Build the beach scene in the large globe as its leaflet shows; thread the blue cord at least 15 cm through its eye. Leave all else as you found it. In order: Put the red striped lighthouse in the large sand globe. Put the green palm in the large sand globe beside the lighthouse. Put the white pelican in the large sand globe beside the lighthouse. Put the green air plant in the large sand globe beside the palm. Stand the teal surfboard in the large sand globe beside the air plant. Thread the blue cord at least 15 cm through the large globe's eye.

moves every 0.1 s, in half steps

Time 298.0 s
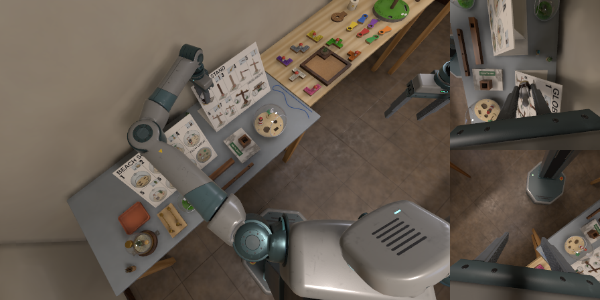C568 R636672346500600496401500515088e704625299 L460712401501600501432500573033e426646320

R466572550471548507500 L641510516496600503500
R455588562467560512500 L641510516498600504500e572498568
R450598568465568515500 L641510516498602504500e576498566
R446600571465570520500 L641508516501602503500e578496562
R445600573467572523500 L642508515501602503500
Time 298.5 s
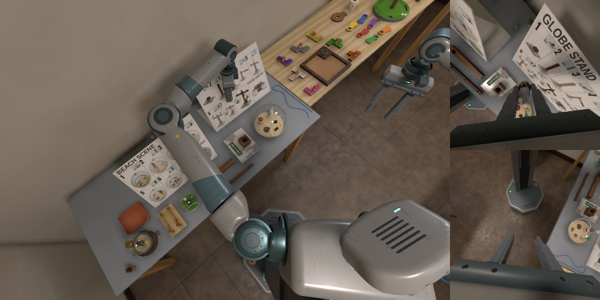C568 R626690359484595475417500556058e696634312 L488714405498600500497500600033e440646333

R443600576470572527500 L642508515501600503500
R443600581472572531500e478584541 L641508516501600503500
R441600584475572534500e486588531 L643508517503600504500
R439598588478572536500 L643510517504602502500
R440596591482572538500 L643510517504602502500
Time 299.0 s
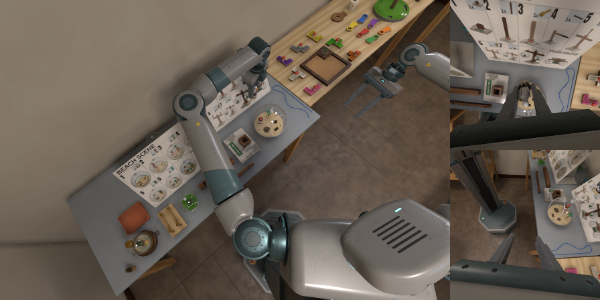C568 R614711376450583473454501589058e692650320 L517716409496600503563500577033e458646344

R441596593487572541500 L641510516504600502500e605510545
R442594596491574543500 L643508517504600502500e610508541
R444594597495574543500 L643508517506600501500e608508535
R448590597498572542500 L643508517506602501500
R453584593502568539500 L641510516505600498500
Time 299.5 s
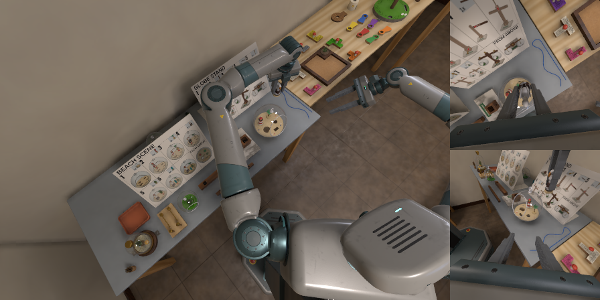C568 R603730396422563501501501600058e693672320 L546719413498600507599501517033e479648352

R464568576505556532500 L634518517505596498500
R474548557506542523500 L620530514503586499500
R485526533506526514500 L591558508500568500500e588542513
Re496518498 L560584503498546499500
R495500504503506504500 L530612498496526500500
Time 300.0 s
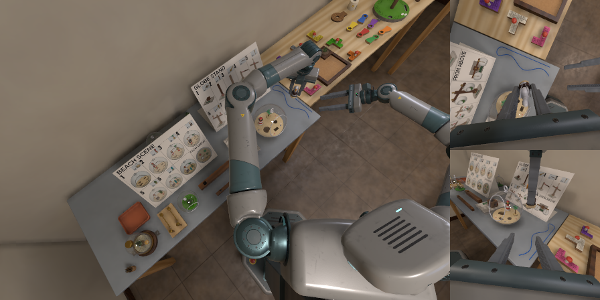C568 R599739405417552521524500597058e693685317 L567729415502600507594500467033e498655356

L512628495495514502500
L502638492492506502500
L500638491492504502500
L498628490494502503500
L499612493495502502500e540570492
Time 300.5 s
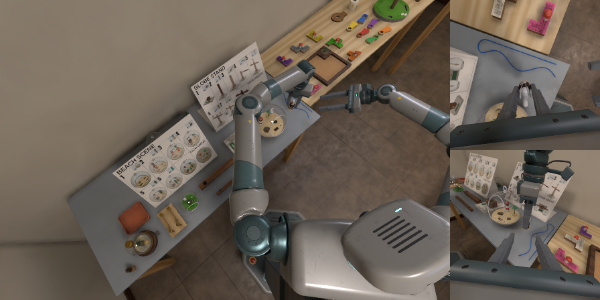C568 R599739405417551521525500597058e693684317 L568754414501600501593500462033e505671356

L498584495
L498558495
L497534496
L496520498
hold
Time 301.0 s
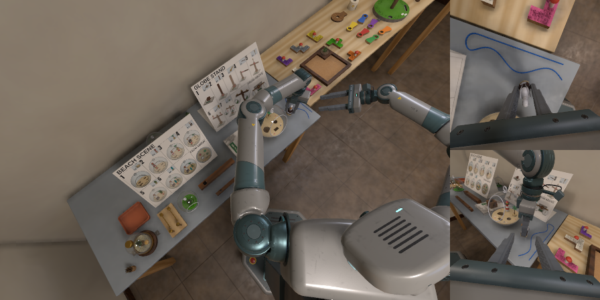C568 R599739405417551521525500597058e693684317 L568767414500600500593500462033e508679355

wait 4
L497498496
R494496499 L496498495
L494498494
hold
hold
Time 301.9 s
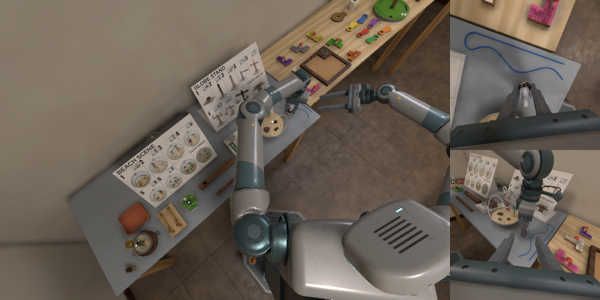C568 R598739406417551521525500597058e693684317 L568768413500600500593500462033e508679355

hold
hold
L498498499500500500524
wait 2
L497498496
L497490496
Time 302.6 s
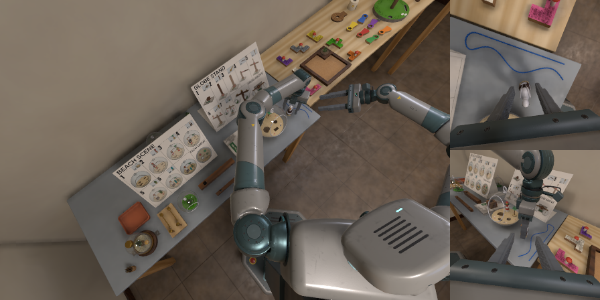C568 R598739406417551521525500597058e693684317 L568768414500600500593500462057e508679355

L497476496
L496450498
L496420498
L492394502500500500497e492440507
L484378509500498500500
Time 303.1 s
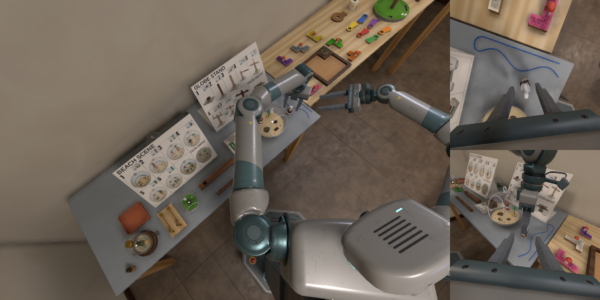C568 R598739406417551521525500597058e693684317 L567757414501600500593500462054e505673356

L470370518
L455370528502494501500
L443372535503494499500
L434378535503492499500e478440499
L420394527503490499500e458444493
